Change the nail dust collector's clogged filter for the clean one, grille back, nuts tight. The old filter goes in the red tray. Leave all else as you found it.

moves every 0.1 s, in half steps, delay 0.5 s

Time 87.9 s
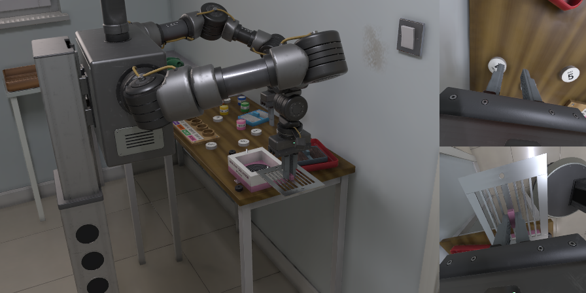C526 R538683570500600500409500459010e548581519 L541694695500600500410500456032e485597699

L469500582500488500500
L475500561
L485498536
hold
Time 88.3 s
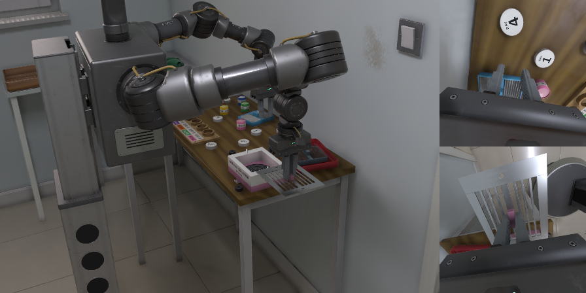C526 R538683570500600500409500459010e548581519 L533694716500600500415500447032e477597709

hold
hold
L501500498500498500500
L500500500
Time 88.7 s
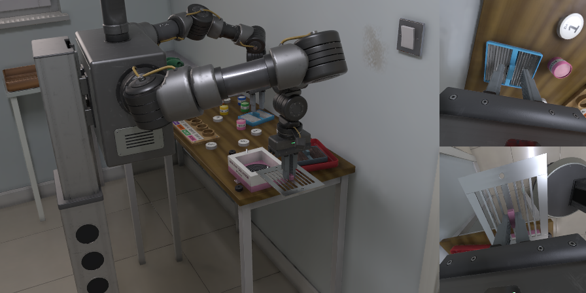C526 R538683570500600500409500459010e548581519 L526694732500600500419500441032e472600713

L500510500500500500500
L498522499500504500500
L498530499
L498528499
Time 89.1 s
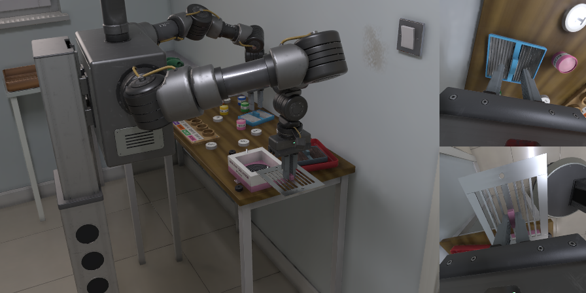C526 R538683570500600500409500459010e548581519 L526694734500600500419500441032e472600713

L500522500
L500516500
L500508500
hold
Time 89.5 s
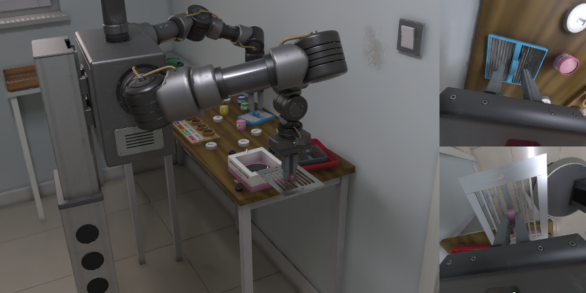C526 R538683570500600500409500459010e548581519 L526696734500600500419500441032e473601713

hold
hold
L500500500500500500475
hold
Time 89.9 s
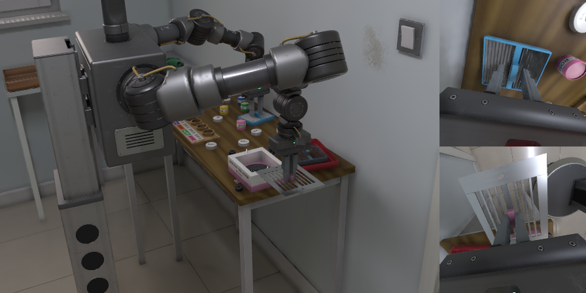C526 R538683570500600500409500459010e548581519 L526701734500600500419500442032e473604712

hold
hold
hold
hold
L500496500
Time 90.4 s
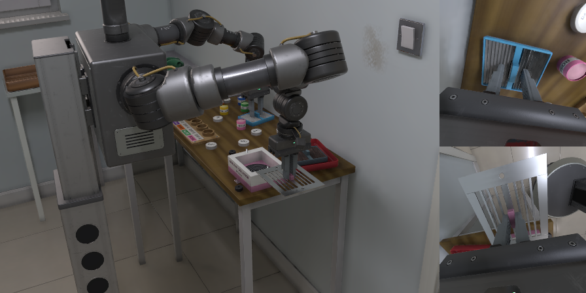C526 R538683570500600500409500459010e548581519 L526701734500600500419500442028e473605712

L500490500
L498476499
L498450499500494500500
L499426494500488500500
L498414476500476500500
L497420450500468500500
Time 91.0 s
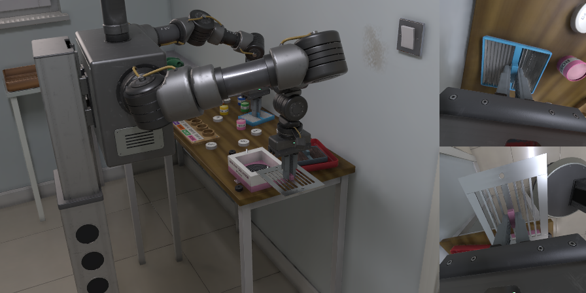C526 R538683570500600500409500459010e548581519 L526701734500600500419500442010e474605712

L494446418500462500500
L493472395500462500500
L491492381500462500500
L493498378499462502500e509486492
